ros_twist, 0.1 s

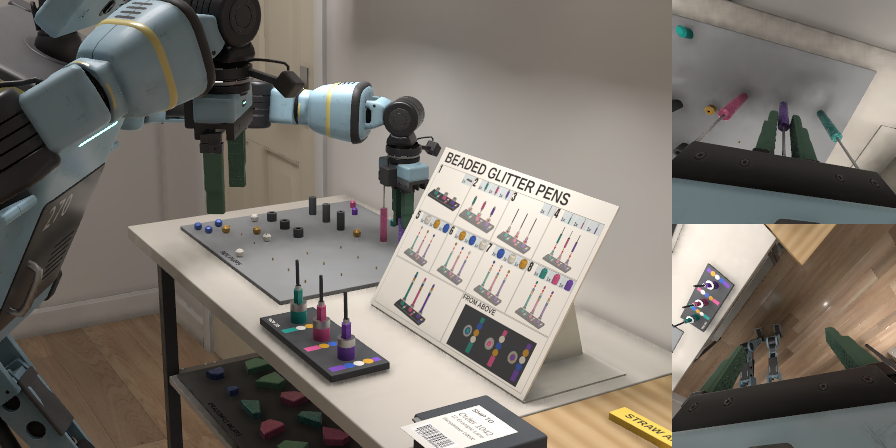R 424 -288 1133, 0 0 -100, 0 -100 0, 110. L 603 464 872, 0 0 -100, 58 -82 1, 18. Base. Camera 688 -1443 1454, -11 95 -30, 99 11 0

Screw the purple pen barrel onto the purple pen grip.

right_twist: {linear: {x: 0.000, y: 0.000, z: 0.000}, angular: {x: 0.00, y: 0.00, z: 0.00}}
right_gripper: {position: 0.110}
left_twist: {linear: {x: 0.000, y: 0.000, z: 0.000}, angular: {x: 0.00, y: 0.00, z: 0.00}}
left_gripper: {position: 0.011}
cmd_vel: {linear: {x: 0.000, y: 0.000}, angular: {z: 0.00}}
